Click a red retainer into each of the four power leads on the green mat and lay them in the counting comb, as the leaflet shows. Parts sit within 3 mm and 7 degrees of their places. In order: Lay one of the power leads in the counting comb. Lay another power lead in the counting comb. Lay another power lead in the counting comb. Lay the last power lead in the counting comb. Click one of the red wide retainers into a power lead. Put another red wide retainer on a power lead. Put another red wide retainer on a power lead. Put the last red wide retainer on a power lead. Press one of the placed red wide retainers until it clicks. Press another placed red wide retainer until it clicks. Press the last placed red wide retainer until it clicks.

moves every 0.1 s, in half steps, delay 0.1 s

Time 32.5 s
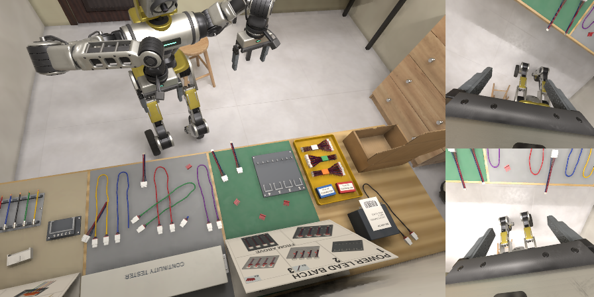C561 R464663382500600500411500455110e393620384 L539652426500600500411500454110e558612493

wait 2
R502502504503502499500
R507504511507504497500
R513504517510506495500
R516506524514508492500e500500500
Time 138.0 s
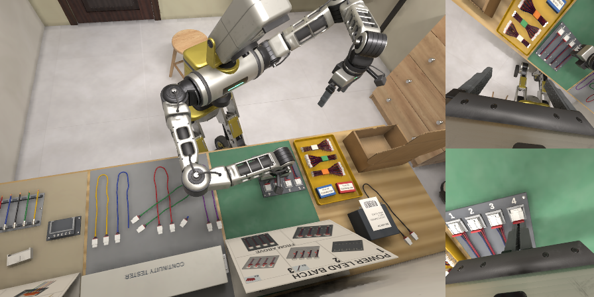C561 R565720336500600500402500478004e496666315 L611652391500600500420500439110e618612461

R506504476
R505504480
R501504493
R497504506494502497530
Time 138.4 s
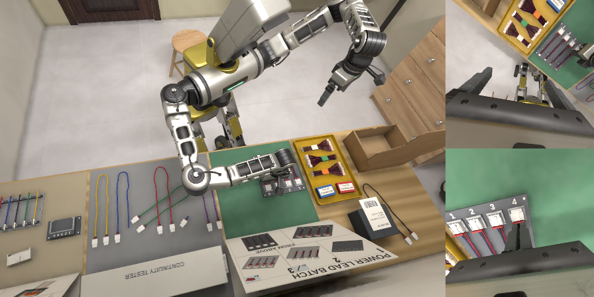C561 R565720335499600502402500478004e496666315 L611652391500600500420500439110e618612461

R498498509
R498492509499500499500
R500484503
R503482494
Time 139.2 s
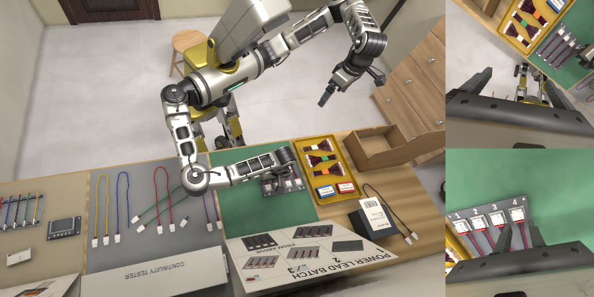C561 R565717334500600500402500479034e496665314 L611652391500600500420500439110e618612461

hold
hold
hold
R500506500
R500510500
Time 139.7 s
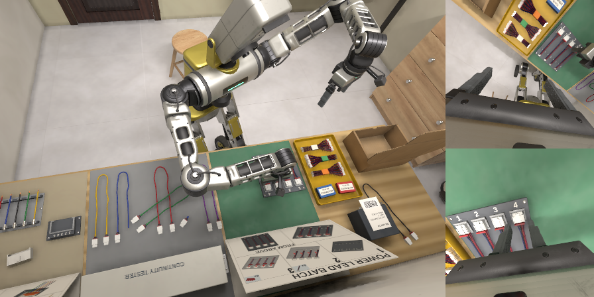C561 R566718333500600500402500479034e496665314 L611652391500600500420500439110e618612461

R500510500
hold
R500502500
R500500500500500500466
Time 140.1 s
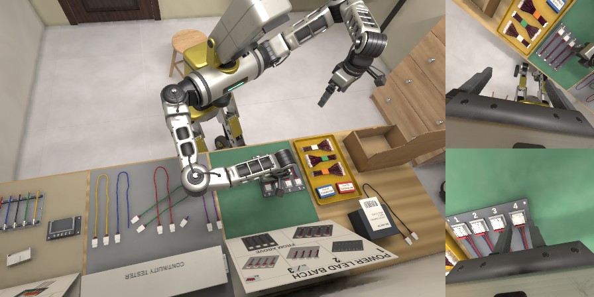C561 R566719333500600500402500479034e496666315 L611652391500600500420500439110e618612461

hold
hold
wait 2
R499500504
R499500507
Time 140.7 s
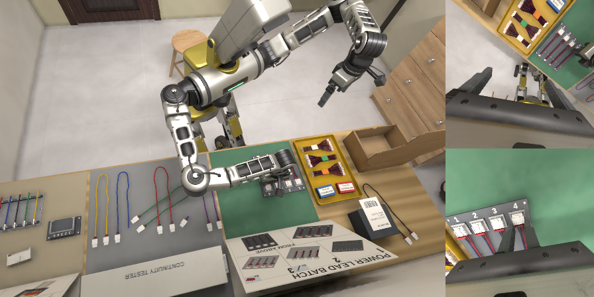C561 R566719333500600500402500479021e496666315 L611652391500600500420500439110e618612461

hold
hold
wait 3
R499500501
R501500499501498501513
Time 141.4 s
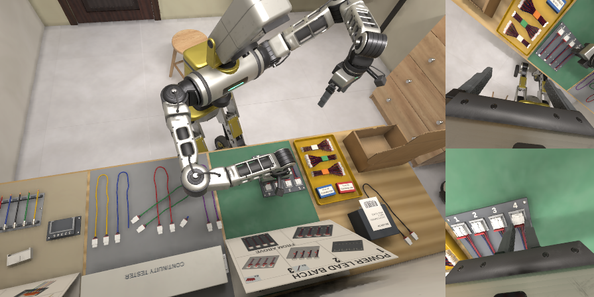C561 R566719334501600499402500479021e496666315 L611652391500600500420500439110e618612461

hold
hold
hold
R500498500
R500488500
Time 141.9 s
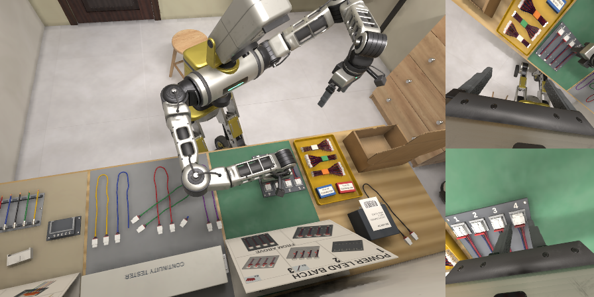C561 R566719333500600500402500478034e496666315 L611652391500600500420500439110e618612461

R500476500
R499456501
R497438503500500500536
R496424513e506456503
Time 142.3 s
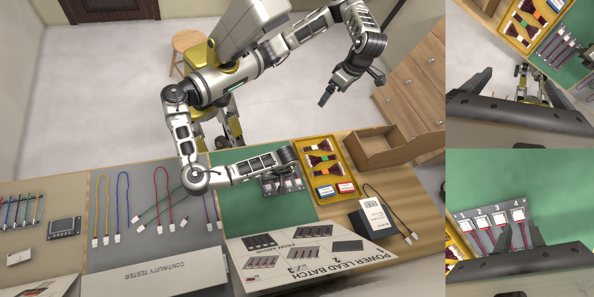C561 R566712334500600500402500478034e496663315 L611652391500600500420500439110e618612461

R496420523
R494430530
R493446532
R493464526
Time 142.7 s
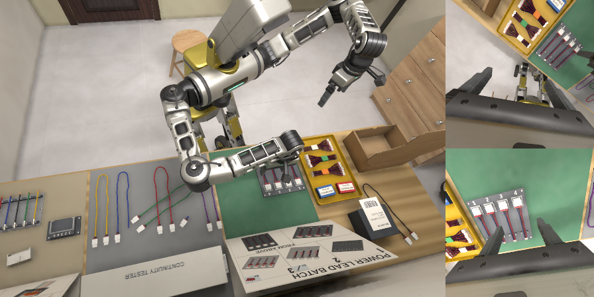C561 R564697339500600500402500478070e497655315 L611652391500600500420500439110e618612461

R495476517
R498488509
hold
hold
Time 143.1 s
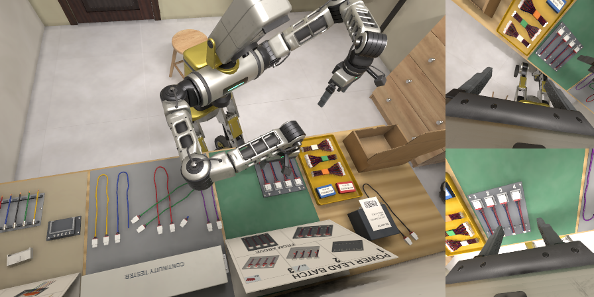C561 R564692342500600500402500478070e498652316 L611652391500600500420500439110e618612461

hold
hold
hold
hold
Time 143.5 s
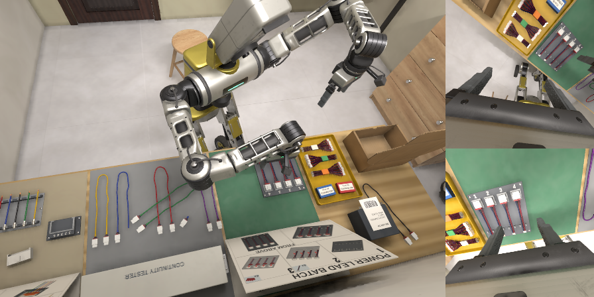C561 R564692342500600500402500478070e498652316 L611652391500600500420500439110e618612461

hold
hold
